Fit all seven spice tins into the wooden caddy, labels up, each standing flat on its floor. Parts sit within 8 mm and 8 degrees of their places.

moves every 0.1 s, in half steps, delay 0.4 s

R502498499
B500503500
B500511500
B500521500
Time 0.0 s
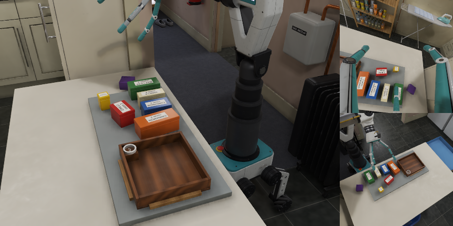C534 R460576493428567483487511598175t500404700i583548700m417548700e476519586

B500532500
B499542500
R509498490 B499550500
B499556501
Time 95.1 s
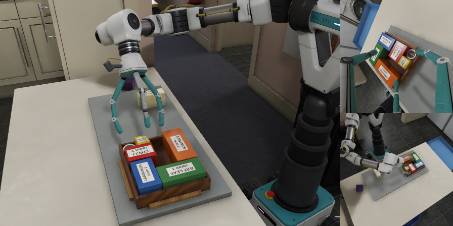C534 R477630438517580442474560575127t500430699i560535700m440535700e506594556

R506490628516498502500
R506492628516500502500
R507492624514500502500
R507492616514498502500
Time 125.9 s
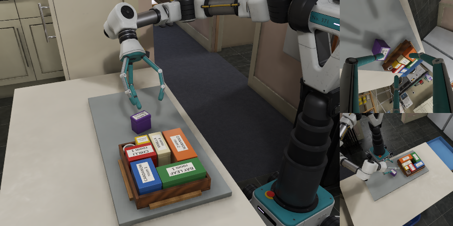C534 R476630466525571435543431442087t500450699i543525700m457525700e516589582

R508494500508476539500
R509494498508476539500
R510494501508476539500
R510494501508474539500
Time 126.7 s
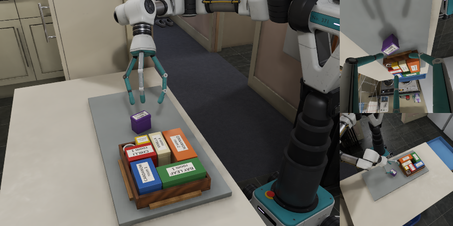C534 R477629467502582443586469459087t500450699i543525700m457525700e517585585

R511494499515474537500e501484504
R509496498515474537500
R509496498517474538500
R508496500517476536500
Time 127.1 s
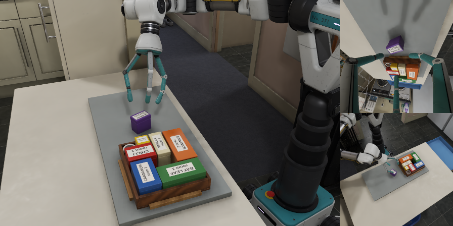C534 R477629467492584446595490471087t500450699i543525700m457525700e518583586

R508494500517476536500
R509494498519474536500
R511496499520474534500
R509496498521474535500
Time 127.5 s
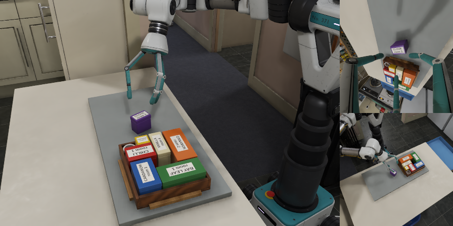C534 R477629468479585452598517489087t500450699i543525700m457525700e518581586

R508496500522474533500
R508496500524474534500
R508496500524476534500
R508496500524476534500
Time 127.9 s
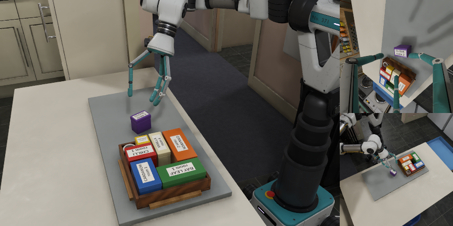C534 R478628468468585457592539507087t500450699i543525700m457525700e517579585

R509496498524478532500
R509496498524480527500
R507498498516486519500
hold
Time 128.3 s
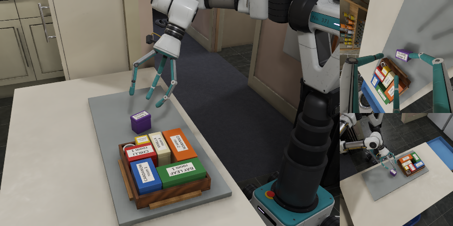C534 R478628469457582463580554527087t500450699i543525700m457525700e515579583

R504498501503498503500
hold
hold
R504496499505496505500
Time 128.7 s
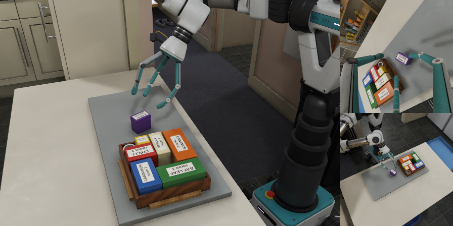C534 R478627469448579468566562544087t500450699i543525700m457525700e514578581

R504496499509492511500
R507498498511490513500
R505498497509492511500
hold
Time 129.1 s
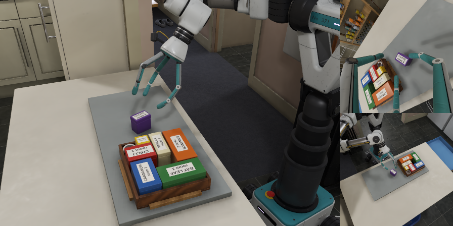C534 R478628469447579468564562545087t500450699i543525700m457525700e514578580

hold
hold
hold
hold
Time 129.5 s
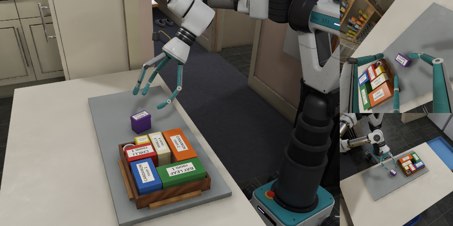C534 R478627469443577470558563552087t500450699i543525700m457525700e513578579

R501500498504500495500t500506500i495497500m505497500
R495504496508500488500t500511500i490494500m510494500
R489508493512500478500t500512500i490494500m510494500e487492478
R484514489516500471500t500503500i496498500m504498499
R483516487518500465500t500514497i483490496m517490496
R481518486518500464500t500501500i498499500m502499500
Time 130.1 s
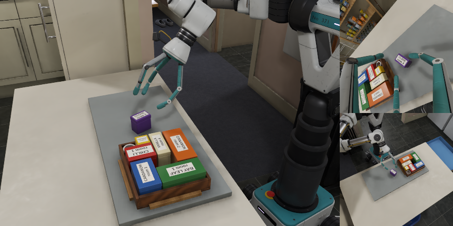C534 R478627469443577470557563553085t500452699i542524700m458525700e513578579

R478518488519500462500t500514498i484491497m516491497
R478520488521498462500t500496502i506504502m494503502
R479520486521498462500
R481520486521498462500i509505502
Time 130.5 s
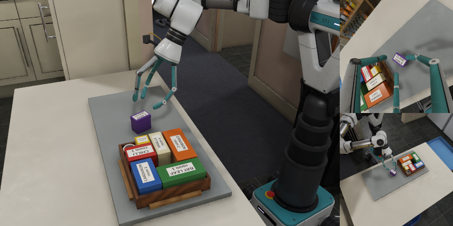C534 R476630469454586476565551557065t500461699i533519700m467519699e509577573

R483518487518500465500
R484518489514500471500
R489524493512500480500
R495534496508500488500
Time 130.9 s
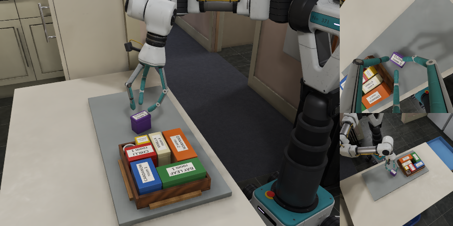C534 R473635467478597489574524563051t500467699i527516699m473516699e505578562

R499536498
R501530498
R502516499500500500500
hold
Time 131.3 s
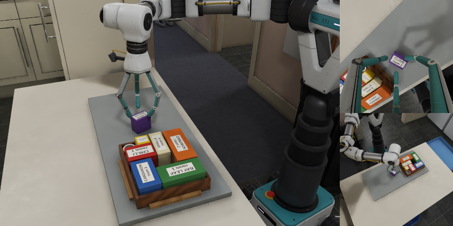C534 R471639466497600498577503564057t500465700i530517700m470517700e502579551

hold
hold
hold
hold
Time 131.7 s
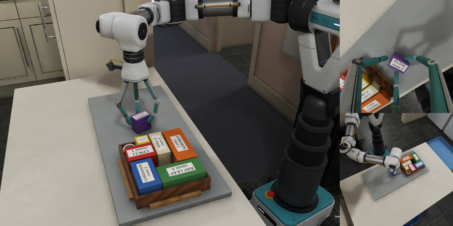C534 R471645466500600500577500564057t500465700i530517700m470517700e502581549

hold
R502496501t500506500i495497500m505498500
R502494501
Rt500506500m505498500
Rt500506500i495497500m505497500
Rt500506500m504497500
Rt500506500i495497500m505497500
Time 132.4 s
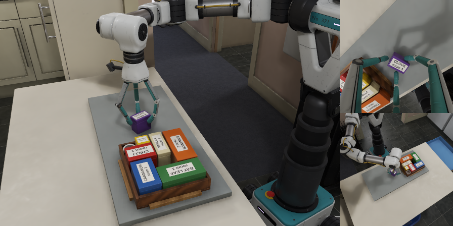C534 R471645466500600500577500564052t500468700i528516700m472516700e502581549

Rt500503499i495497499m505497499
Rt500504498i492496497m509496497
hold
hold
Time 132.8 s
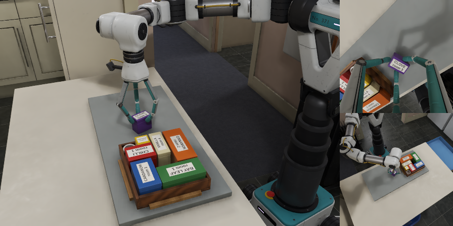C534 R471645466500600500577500564041t500475700i524514700m476514700e502581549

Ri492497498m507498498
hold
Rm508498498
hold
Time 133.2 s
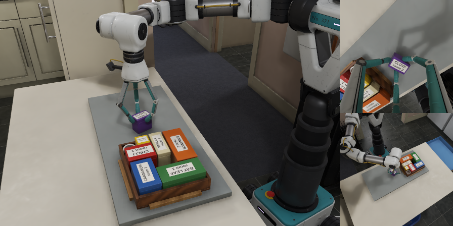C534 R471645466500600500577500564039t500476699i524513699m477513699e502581549

hold
R502476499
R503452497i492498498
R509420484500504500500
R514406464500508500500
R527420431502516501500
R538444399502522501500
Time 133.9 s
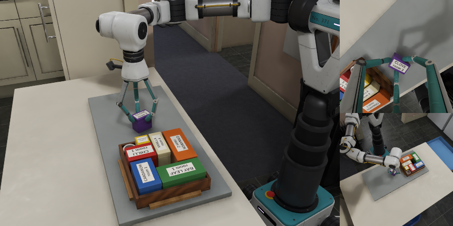C534 R471643466500600500577500564039t500476699i524513699m477513699e502581549

R544466377502528501500
R546476370500530500500
R546478372500530500500
R547482374498528499500t500502500i491498498
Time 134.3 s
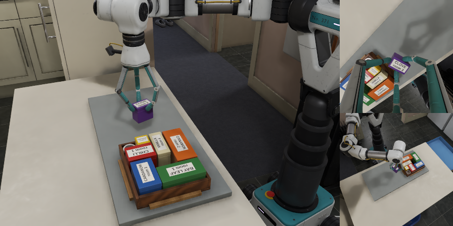C534 R474629458500600500581500559039t500477699i524513699m477514699e500575543

R544488386500524500500
R538496399500518500500
R532504413m508498498
R528510427498506501500
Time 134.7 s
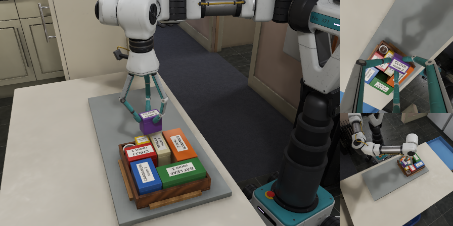C534 R481625436501600501590499544039t500477699i524513699m477513699e500572523

R522510444
R517508461
R510504478
hold
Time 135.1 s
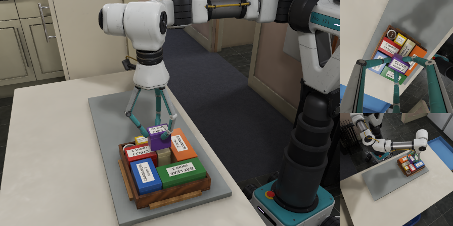C534 R487625418502600501594498535039t500476699i523514699m477514699e503571505

hold
hold
Ri491498498
hold
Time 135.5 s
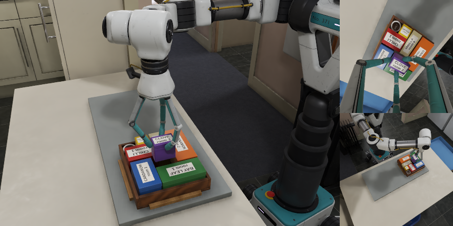C534 R490627412501600500594499534039t500476699i523514699m477514699e505571498

hold
R504502499t500501500
R504506501500498500500
R504514501
R504522501
R502528499
R502530499
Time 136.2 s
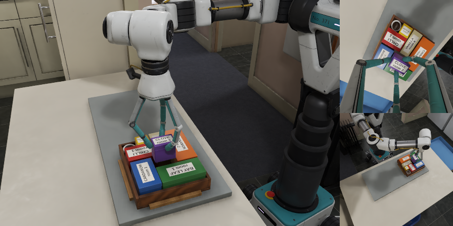C534 R490628412501600500594499534039t500476699i523514699m477514699e505571498

R500530500
R502530501i492498498
R502532501
R502534499
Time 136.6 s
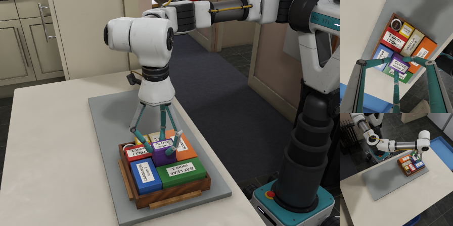C534 R490632412501600500594499535039t500476699i523514699m477514699e505573499

R502524499
hold
hold
Ri494499499m506499499
